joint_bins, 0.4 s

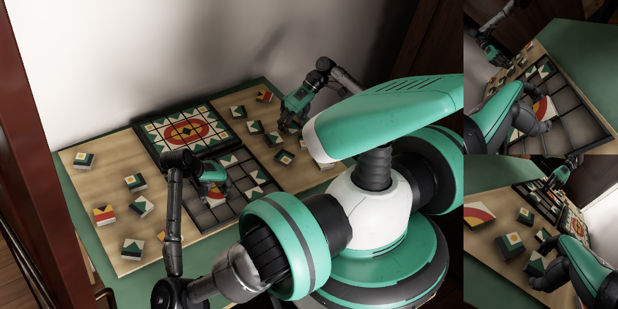R joints 60 40 -36 67 90 -92 -82, 564 -256 28, 1 2 -100, -8 100 2, 57, tips 15 10 124, 24 83 126, 7 82 125, -10 40 66, -21 39 60. L joints 29 32 -18 113 72 -93 -52, 431 123 32, 1 -2 -100, -1 100 -2, 45, tips 15 -16 124, 24 -76 125, 6 -76 125, -10 -43 56, -22 -42 51. Torso joints 183. Base. Camera -258 570 1070, 56 -40 -72, -52 -85 7

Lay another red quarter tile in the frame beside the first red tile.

128 128 128 128 128 128 128 129 128 132 128 128 124 128 128 124 128 128 128 128 128 128 128 128 128 128 128 128 128 128 81 127 140 130 129 122 129 128 122 130 128 128 128 128 128 128 128 128 128 128
